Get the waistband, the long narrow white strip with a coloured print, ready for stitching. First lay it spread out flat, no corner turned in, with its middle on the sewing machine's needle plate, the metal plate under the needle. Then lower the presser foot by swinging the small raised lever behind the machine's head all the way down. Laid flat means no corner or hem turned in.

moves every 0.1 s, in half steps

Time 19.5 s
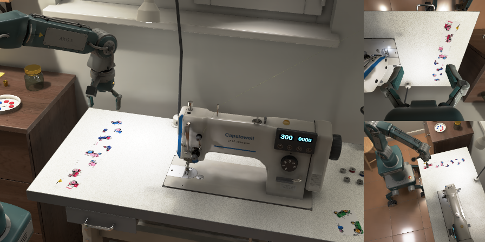C531 R447686572500600500401500517070

R499498497
B499495500
B496483500
B493467500
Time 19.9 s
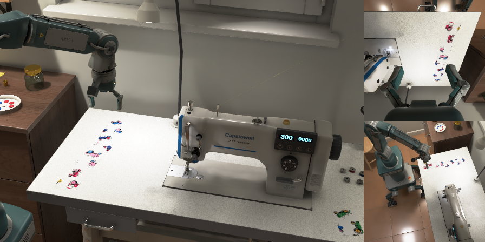C531 R450685571500600500401500517070

R511500497 B490454500
B488448500
R506498497 B489451500
B491461500
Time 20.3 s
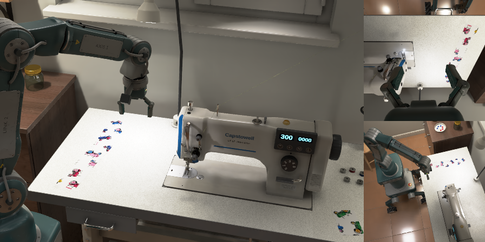C531 R473686562499600500401499517070

B494477500
B498493500
hold
hold
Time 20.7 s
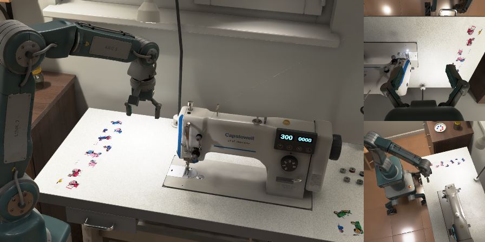C531 R475686561499600500401500517070

hold
hold
hold
hold
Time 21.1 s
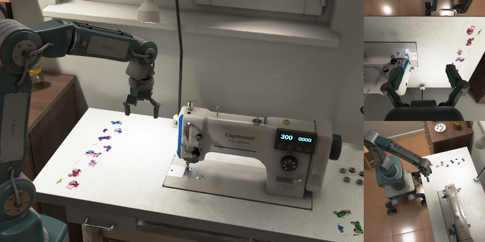C531 R476686561500600500401500517070

hold
hold
hold
R469512506500516500493
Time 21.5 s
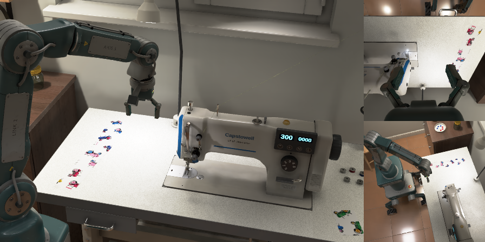C531 R475686561500600500402500518070

R439526512500530500485
R428532515500534500500
R428532515500536500486
R430536514500536500500
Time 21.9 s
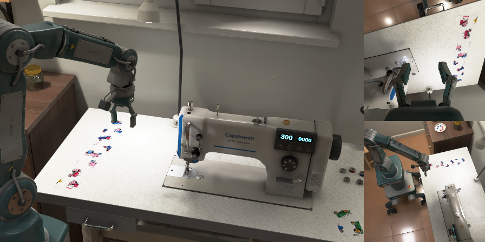C531 R460694564500600499410500543047

R435538514502536501491
R437540515502536501500
R438540513502536501491
R440540513500536500500
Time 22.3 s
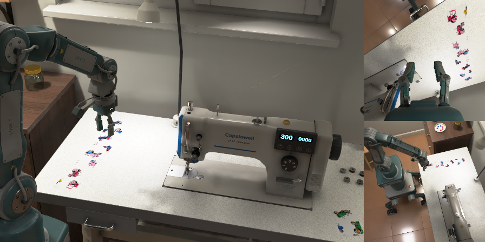C531 R446703567500600500425500566032

R443540512500536500491
R445542513502536501500
R446544511502536501491
R449544510502536501500
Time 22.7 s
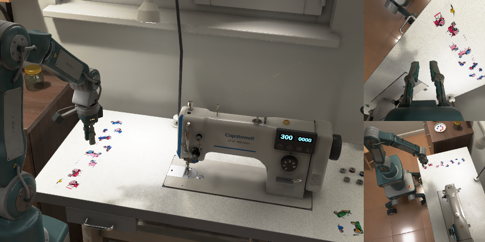C531 R434713570500600500446500584017

R451544509502536501491
R453544510500536500500
R456546510500536500495
R458546509502536501500
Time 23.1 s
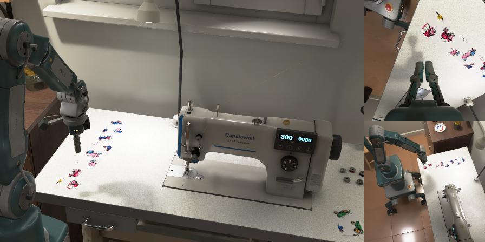C531 R423724573500600500471500596001

R461546508502536501495
R464546507502536501500
R465548506499536502500
R469548506499536502500
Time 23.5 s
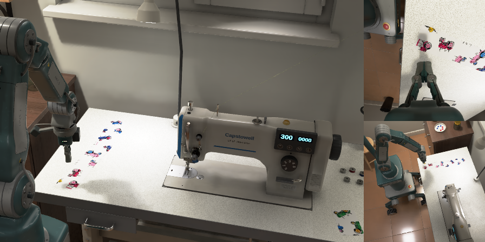C531 R415735574500600499498501600000

R472548505502536501500
R475548504502534501500
R477550503500534500500
R482554504500530500500
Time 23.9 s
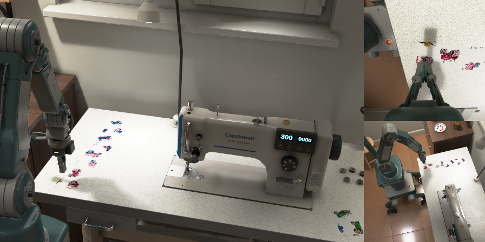C531 R410747576500600499524501597000

R487552502502522501500
R493530501502512501500
hold
hold
hold
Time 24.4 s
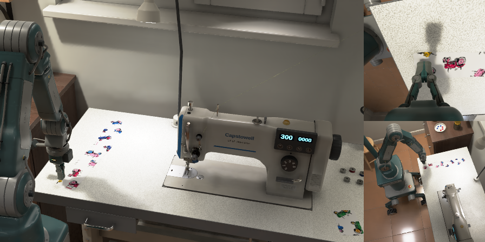C531 R408753576500600500531500595000

hold
hold
R502496497
R505494496
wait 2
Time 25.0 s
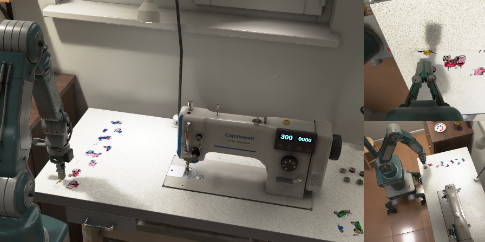C531 R409752576500600500531500595000

hold
R499500497
R499504497
R499506497
R501508498
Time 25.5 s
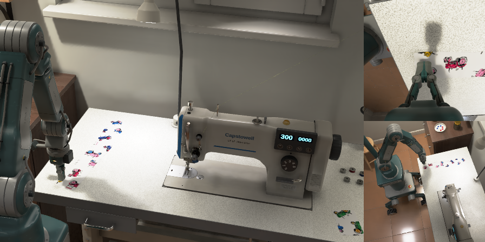C531 R409754576500600500531500595000

R501508498
R499508497
R499508497
R501508498
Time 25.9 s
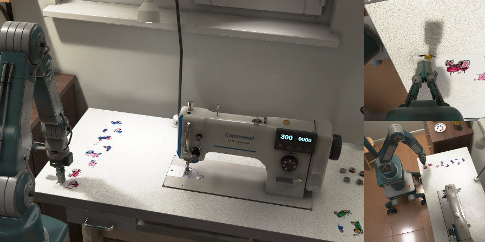C531 R409756576500600500531500595000

R501508498
R501508498
R501496498
hold
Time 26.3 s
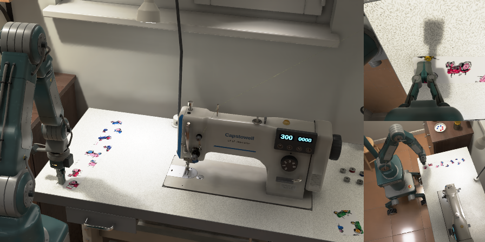C531 R409757576500600500531500595000

hold
R501498498
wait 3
R506498497
R514500496501498498500
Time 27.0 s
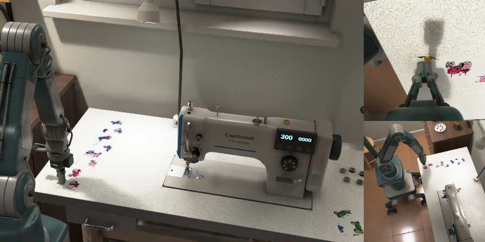C531 R409757576500600500531500595000

R528500495501492498500
R542500494500486500500
R561500493500480500500
R577500490500474500500
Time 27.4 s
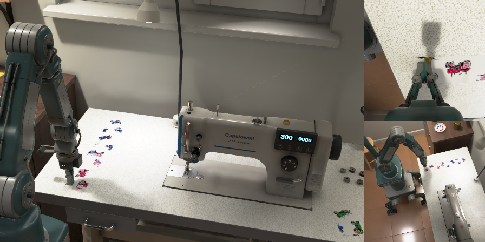C531 R418757575500600500521500598000

R586500489500470500500
R589500488498470499500
R591500489499470497500
R592500487501468498500
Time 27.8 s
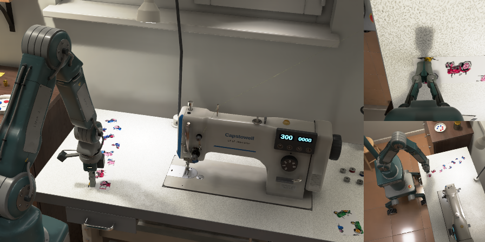C531 R436757573500600500499500600000

R590500486500468500500
R589500483500470500500
R589500481499472497500
R590500479499472497500
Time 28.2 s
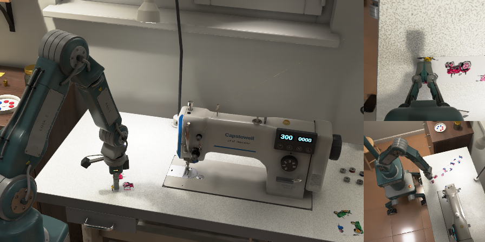C531 R455757570500600500477500597000

R588500478500474500500
R588500478500474500500
R588500478499474497500
R588500478499476497500
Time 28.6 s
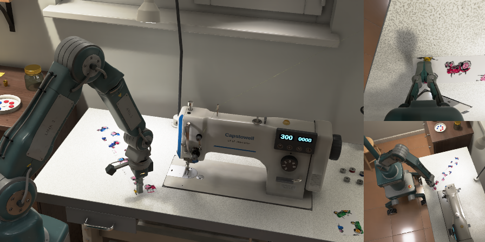C531 R474757566500600500459500591000

R586500477500478500500
R588500478500478500500
R588500478499480497500
R586500477499480497500
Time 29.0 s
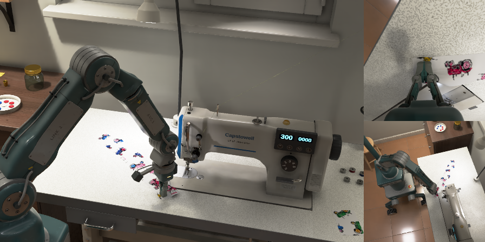C531 R493757562500600500445500583000

R586500477500480500500
R586500477500482500500
R588500478498484499500
R587500480499484497500
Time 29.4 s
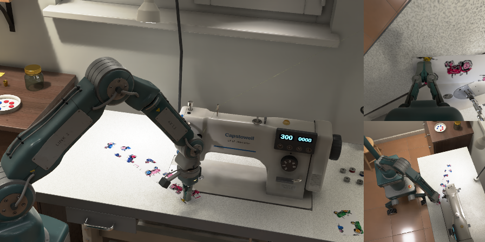C531 R512757557500600500434500575000

R586500486501482498500
R587500491500482500500
R587498496500482500500
R584500501501482498500
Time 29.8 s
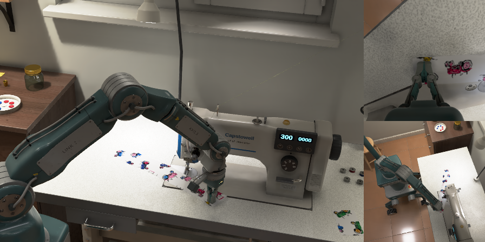C531 R531757555500600500424500565000

R575500505499482497500
R561500506498486499500
R544500504500490500500
R527500501501494498500
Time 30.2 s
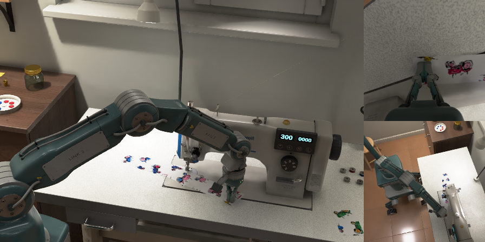C531 R545758557500600500418500557000

R512500500
hold
hold
R497494498
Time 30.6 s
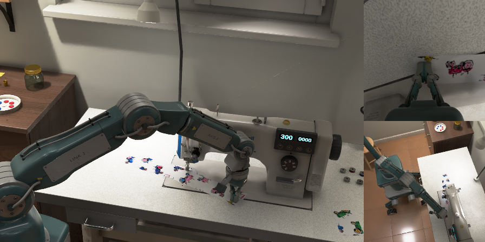C531 R547758557500600500417500556000

R487480495
R474462490501502498500
R446452481502506497500
R420452476503512495500
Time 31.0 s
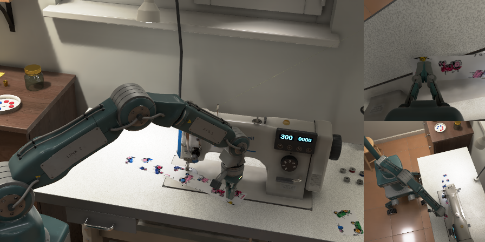C531 R541752555502600501418501558000

R405456486503516490500
R401462502504520489500
R397466511504524489500
R399466517506524490500
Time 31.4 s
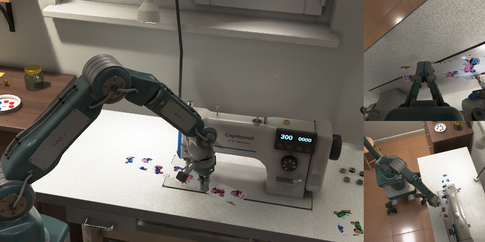C531 R520744554510599503428505569000

R400468520507524488500
R401470521505524487500
R409470527505524487500
R416470531507526488500
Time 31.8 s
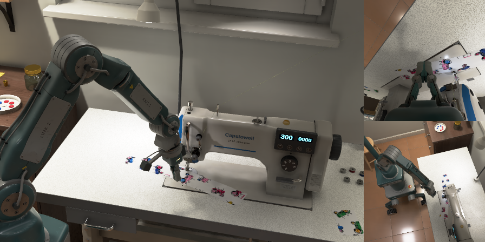C531 R499737559521598504442509581000

R424472538507528488500
R434474544506532485500
R443474548507534483500
R448474551509534484500
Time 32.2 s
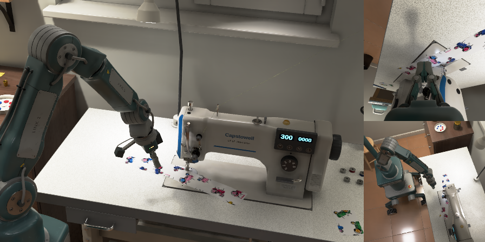C531 R484732569533594503463510592000

R456476554509534484500
R463476557507532483500
R475478562507532483500
R487478564509530484500
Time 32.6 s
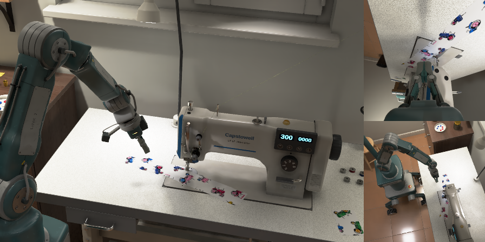C531 R476727582545589498488508599000

R500478566508526486500
R511480570507524488500
R521480573506524490500
R529480576504522489500
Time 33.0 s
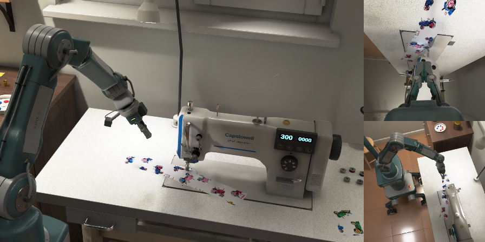C531 R478724597552585493508504600000

R533480576505522487500
R532482570504520489500
R520488543504512493500
R507494513
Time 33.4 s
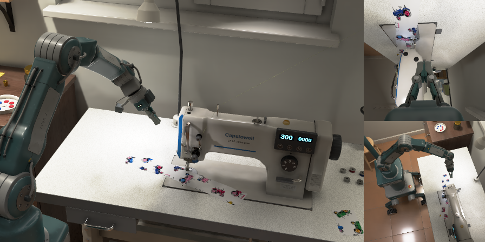C531 R484721612557581487521501598000

hold
hold
hold
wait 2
R497498498
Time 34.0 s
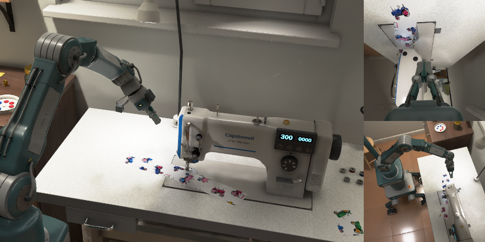C531 R484721612557581488521500598000

hold
hold
R501496498
hold
R519494504498500495500
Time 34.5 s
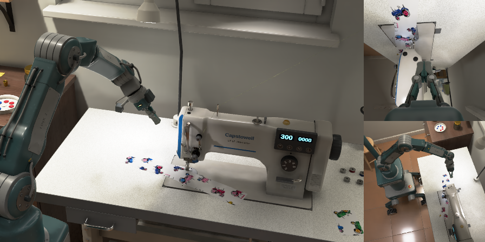C531 R485721612558581488521500598000

R554490514495500484500
R577488518495502476500
R583486516496502475500
R579486510495500476500
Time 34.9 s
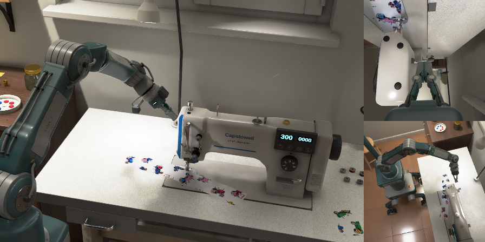C531 R501719616570570484522500598000

R574490498496500479500
R567496491497500480500
R555502492498500483500
R536512493497500489500
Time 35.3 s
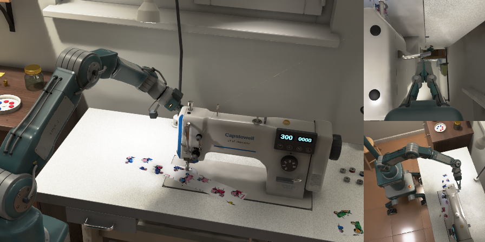C531 R514719615578560482522500597000

R517518498
R503528502
R499532502
R497538498
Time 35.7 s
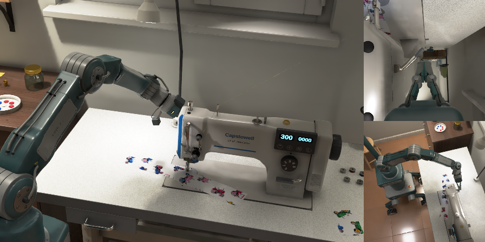C531 R515726615579559482522501597000

R498536492
R497528489
hold
R499498497
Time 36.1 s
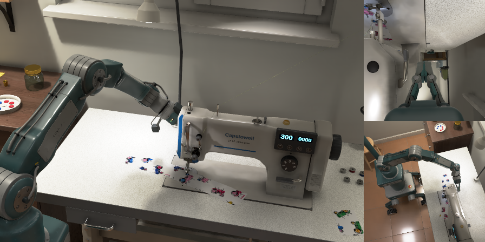C531 R515731614579559482522501598000

hold
hold
R470488508
R443480516503498499510
R427476516502498501507
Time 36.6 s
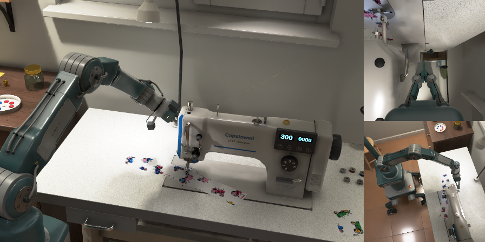C531 R509729616579559483521500598000

R425478511502500505537
R416476506505500516500
R409476499507500529540
R404476495507500533540
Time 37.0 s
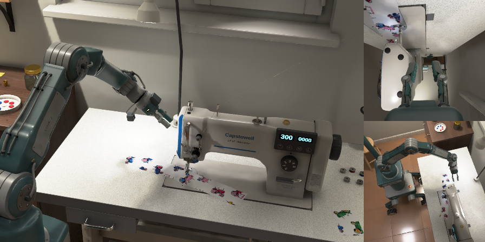C531 R491725618572568485521499598035

R410476493508500532535
R443484496504500521500
R481494496
hold
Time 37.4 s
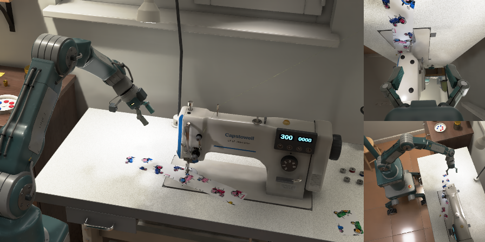C531 R478722617561578487521499598070

hold
hold
hold
hold
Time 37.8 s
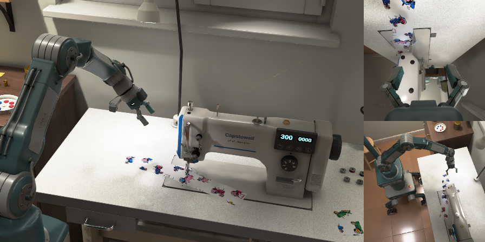C531 R478722617561578487521500598070

hold
hold
hold
hold
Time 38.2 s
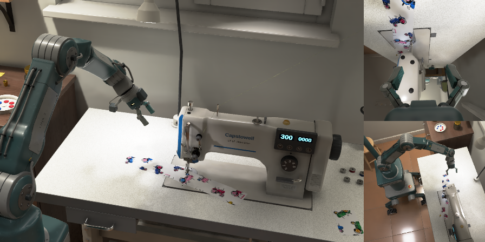C531 R479722617561578487521500598070

done
